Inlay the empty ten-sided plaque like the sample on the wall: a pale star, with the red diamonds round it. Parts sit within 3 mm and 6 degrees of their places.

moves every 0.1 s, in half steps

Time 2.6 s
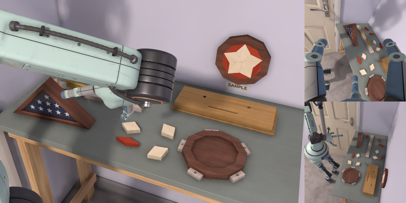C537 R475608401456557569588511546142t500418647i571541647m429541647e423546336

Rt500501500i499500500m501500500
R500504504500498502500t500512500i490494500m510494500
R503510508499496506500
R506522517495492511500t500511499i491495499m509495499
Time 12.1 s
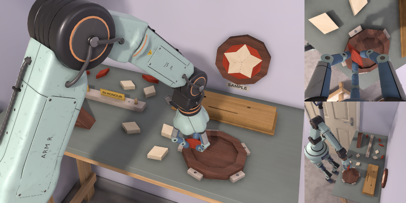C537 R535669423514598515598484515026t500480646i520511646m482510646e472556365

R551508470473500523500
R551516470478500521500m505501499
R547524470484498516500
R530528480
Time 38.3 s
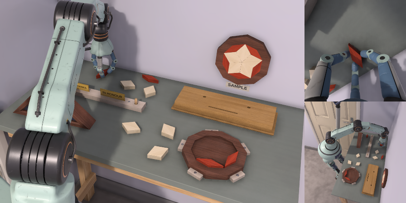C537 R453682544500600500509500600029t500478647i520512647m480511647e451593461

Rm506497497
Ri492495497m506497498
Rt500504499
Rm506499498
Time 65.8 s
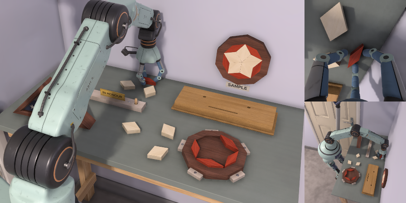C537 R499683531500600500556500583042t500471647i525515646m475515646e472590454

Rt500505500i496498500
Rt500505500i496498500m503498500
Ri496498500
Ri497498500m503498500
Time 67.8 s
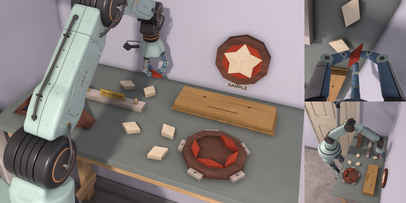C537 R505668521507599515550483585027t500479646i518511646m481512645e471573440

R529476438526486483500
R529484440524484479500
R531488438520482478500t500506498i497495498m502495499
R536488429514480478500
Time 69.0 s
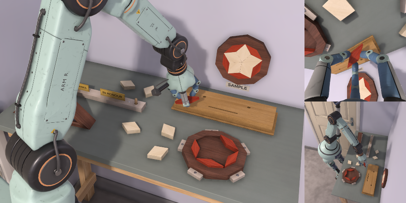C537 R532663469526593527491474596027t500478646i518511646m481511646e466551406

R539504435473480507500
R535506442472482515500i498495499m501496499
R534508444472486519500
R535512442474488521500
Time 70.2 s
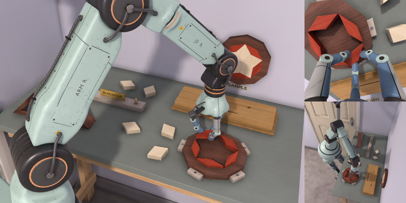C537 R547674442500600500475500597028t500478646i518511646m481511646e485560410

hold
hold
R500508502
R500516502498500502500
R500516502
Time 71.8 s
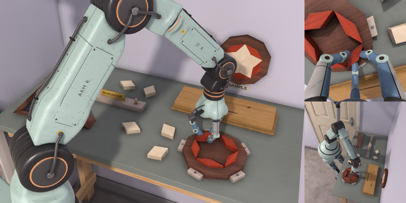C537 R547678443499600499475501597028t500478646i518511646m481511646e487562411

Rt500499500i499500500m501500500
Rt500498500i502501500m498501500
Rt500496500i504502500m496502500
hold
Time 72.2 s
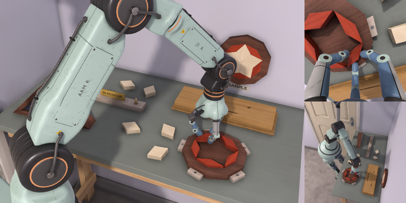C537 R547678443499600499475501597033t500475647i520512646m479512646e487562411

Ri504502500
Rt500499500
Rt500499500
R500500502
R499500506
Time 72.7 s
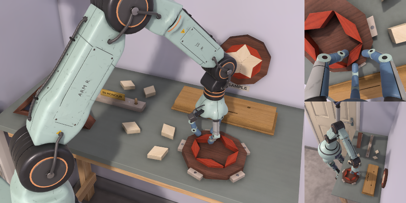C537 R547678443499600499475501597038t500473647i523514646m477513646e487562411

R499500508m499501501
hold
hold
hold
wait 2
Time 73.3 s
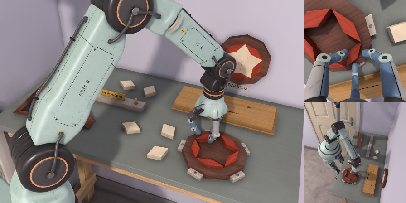C537 R547678444499600499475501597040t500472647i524514646m476514647e487563412

R500488500t500489500i510506501m490506500
R498474502t500488500i511506501
R485460514502500498500i509505500
R471452530503500494500
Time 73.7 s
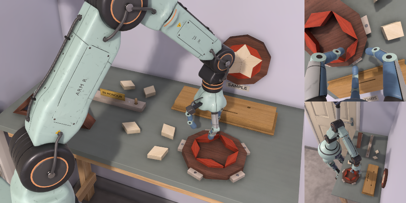C537 R545671446501600500475500597061t500461647i533519647m467519647e484560411

R455456547511502487500
R446470559518502480500
R444480559523504475500
R446486557527504477500
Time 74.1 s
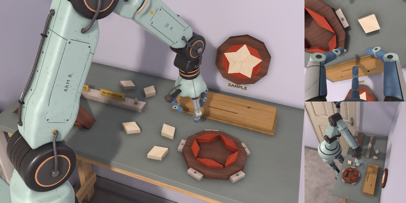C537 R534665459517598514476490597063t500460647i534520647m466520647e471553407

R444492559530504480500
R439494563528506485500
R432494572523506493500
R429496579518506502500
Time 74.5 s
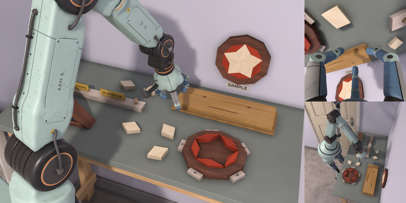C537 R520663474526591531479474594063t500460647i534520647m466520647e463550404

R429498583513506509500
R429500583510504513500
R429502583508504513500
R427504583506506513500
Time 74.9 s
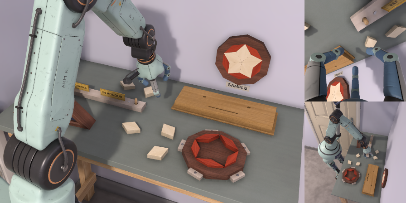C537 R505664493521591536486467593063t500460647i534520647m466520647e462551409

R429506581498506516500
R431508581486504520500
R440510573476504521500
R447510567472504519500
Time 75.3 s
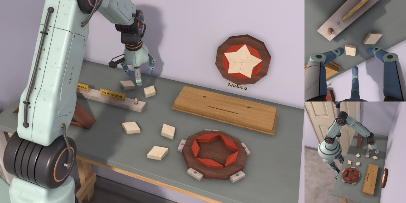C537 R490665509509597523494477597063t500460647i534520647m466520647e462557422

R449514562468504516500
R449522560467504514500
R452534556475502511500
R461542547485500506500
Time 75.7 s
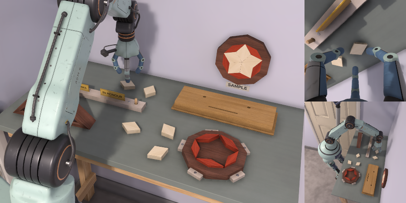C537 R479671521501600502497498600063t500460647i534520647m466520647e463571441

R477540529492500503500
R491530511
R498516500
hold
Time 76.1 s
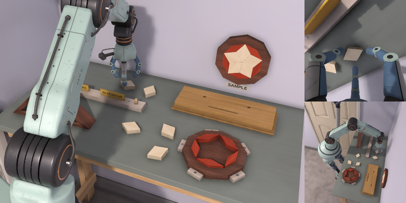C537 R477677523500600500498500600063t500460647i534520647m466520647e462577447

hold
hold
hold
R500504500
R500512500
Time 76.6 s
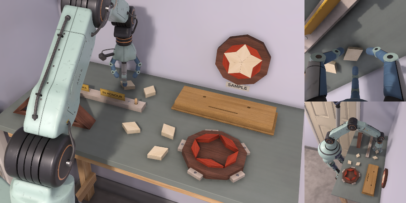C537 R477677524500600500497500600063t500460647i534520647m466520647e462577447

R502520500
R502524500500502500500
R500522500
R500514500
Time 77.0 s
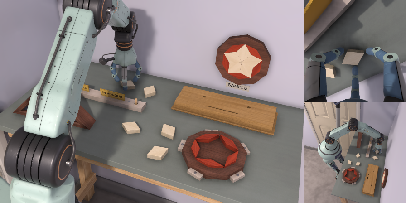C537 R478682524500600500498500600063t500460647i534520647m466520647e463578449

R500506498
hold
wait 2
Rt500506500i496497500m505497500
hold
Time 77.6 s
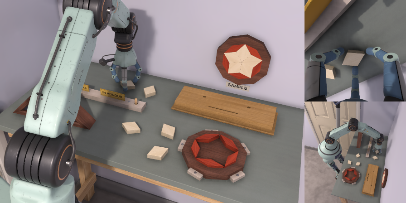C537 R478682523500600500498500600062t500461647i533519647m466520647e463578449

Rt500506500i496498500
Rt500504500i495498500m504497500
Rt500504499i495498499m505497499
Rt500502500i497499500m502499500
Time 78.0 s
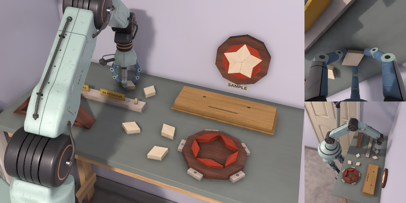C537 R478682523500600500498500600050t500468647i529517647m471516647e463578449

Rt500504499i496498499m505498498
Rt500506498i493496498m508496497
hold
hold
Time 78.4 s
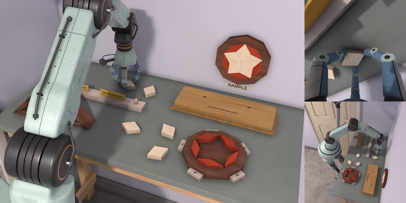C537 R478682523500600500498500600048t500469646i529516647m472516646e463578449

R500488500
R502472498
R509452487506500499500
R519438476512502497500
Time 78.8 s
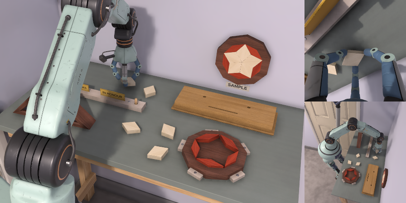C537 R478676522500600502498498600048t500469646i529516647m472516646e462575445

R529438456519506494500
R538450443527508491500
R541464439531508488500
R543474439533510488500
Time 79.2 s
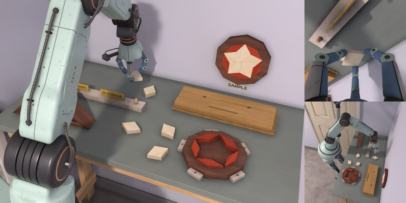C537 R486665512507598521502479598048t500469646i529516647m472516646e462560427

R547478434529516491500
R552480426525520491500
R557484421515522494500
R563488414506524497500
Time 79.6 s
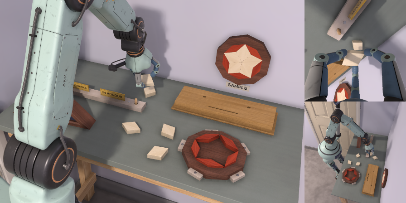C537 R498661496517591537514460591048t500469646i529516647m472516646e460551410

R564492414500524500500
R566494412498524500500
R564496414498526500500
R564500414498526500500
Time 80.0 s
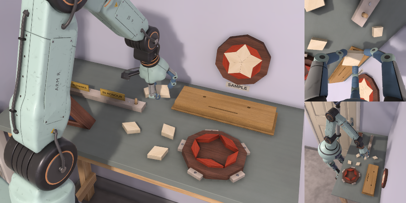C537 R512660477524591534530460586048t500469646i529516647m472516646e458548400

R566500414496524500500
R566502412496524500500
R566504412498526498500
R566504414496526500500
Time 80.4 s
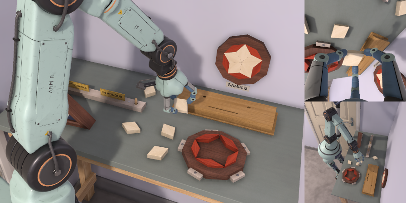C537 R526660458529591529546460580048t500469646i529516647m472516646e457547396

R565506416491524507500
R563510420485522514500
R558510429480520522500i492496497m506496498
R553512437479516529500
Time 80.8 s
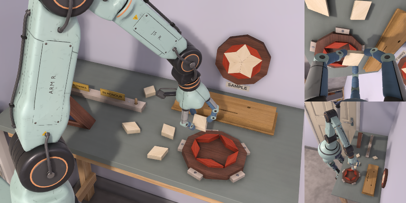C537 R539661440523596516562473574048t500469646i528516646m472516646e464549398

R553516439479512531500
R551522438481508528500
R546534442486506522500
R539542451492504515500
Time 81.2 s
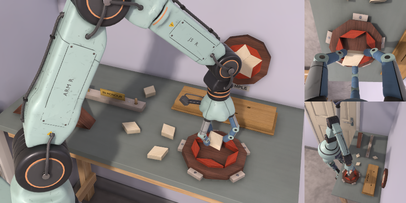C537 R549667426503600502570496571048t500469646i528516646m472516646e480555402

R523538471
R509530489
R500516498498500500500
R500504500
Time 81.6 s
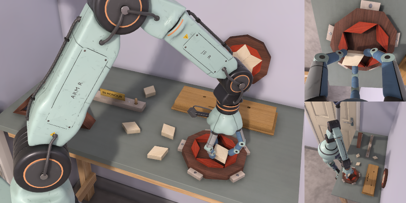C537 R552673422500600500571500570048t500469646i528516646m472516646e486559403

hold
hold
hold
R498500502
R498502504t500505499i494496498m508497498
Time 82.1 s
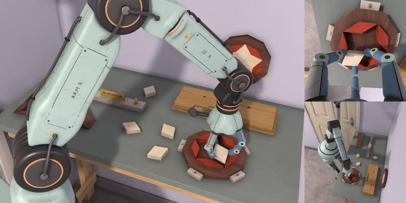C537 R552673422500600500571500570048t500469646i528516646m472516646e486559403

R498506504
R498508504
R498508502
R498508500
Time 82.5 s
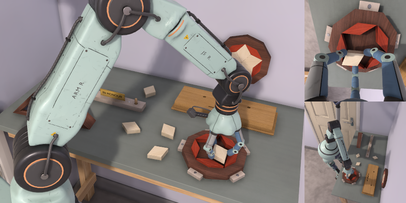C537 R552675423500600500571500570048t500469646i528516646m472516646e486559403

R500508500
R500506500
R502504496
R501502494
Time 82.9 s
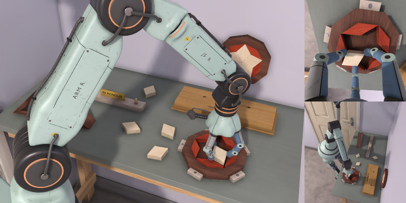C537 R552676423500600500571500571048t500469646i528516646m472516646e487559403

R501500494
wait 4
Rt500502499i496498499m503498499
Rt500499500i499500500m501500500
Rt500498500i502501500m498501500
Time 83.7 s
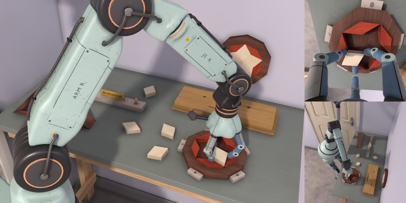C537 R552676422500600500571500570050t500468646i529516646m472516647e487559403

Rt500496500i504502500m496502500
hold
Rt500496500i502501500
Rm499501500
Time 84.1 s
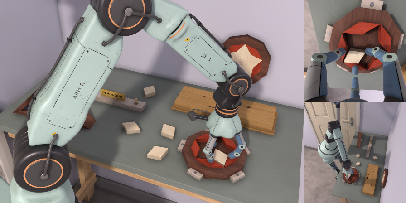C537 R552676422500600500571500570058t500463647i532518646m468518647e487559403

Rm499501500
R500500502492498497500
R499502506477498493500
R498504504475500493500
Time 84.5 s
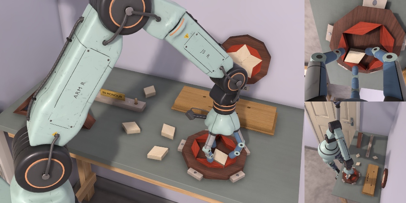C537 R552676422503599489570505571059t500462647i532518646m468519647e487560405

R502502496483500496500
R503498492492500497500
R501498494
Ri500501500
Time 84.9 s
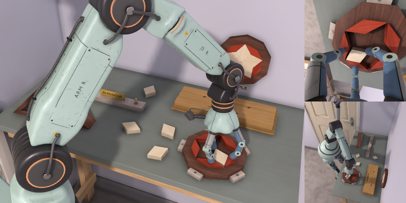C537 R552676421505599484571508570059t500462647i532518646m467519647e487560406

hold
hold
Ri500501501
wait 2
R514496498
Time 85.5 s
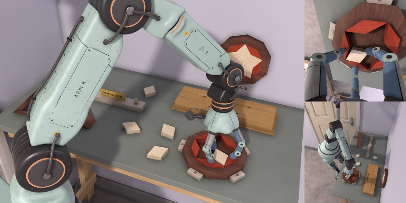C537 R552676421505599484571508570060t500462647i533519647m467519647e487560406

R526492495
R530492495
R528494495i496499499
R517504494i493497498
